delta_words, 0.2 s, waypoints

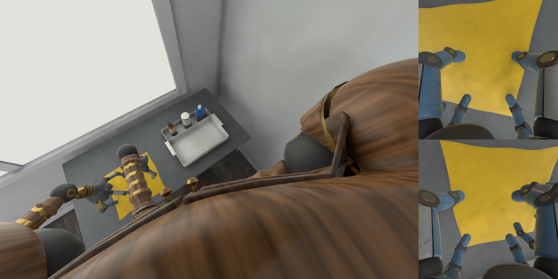R -415 863 162, -20 97 -14, -96 -17 21, 131, tips 0 -75 179, 75 0 179, 0 75 179, -75 0 179. L -541 901 77, 23 96 14, -18 18 -97, 130, tips 0 75 179, 75 0 179, 0 -75 179, -74 0 179. Base. Camera 942, 0 91 41, 100 0 0

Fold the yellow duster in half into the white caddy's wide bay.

R down 28 tipleft 1 open 1t500500500i500500500m500501500r500500500 L right 0 tipaway 0 open 1t500500500i500500500m500500500r500500500 B500500500
